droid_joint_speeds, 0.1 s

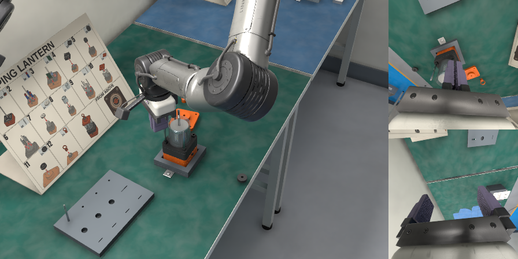R joints 47 16 -37 86 41 -115 38, 576 -150 359, 0 0 -100, 0 100 0, 94. L joints 64 17 -129 119 41 -68 -92, 227 60 149, 1 0 -100, -54 -84 0, 3. Torso joints 587. Base. Camera 1008 584 1046, -63 -34 -70, -47 88 -1

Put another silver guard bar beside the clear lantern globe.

[0.00, 0.00, 0.00, 0.00, 0.00, 0.00, 0.00, 0.00, 0.00, 0.00, 0.00, 0.00, 0.00, 0.00, 0.00, 1.00, 0.000, 0.000, 0.000, 0.00]
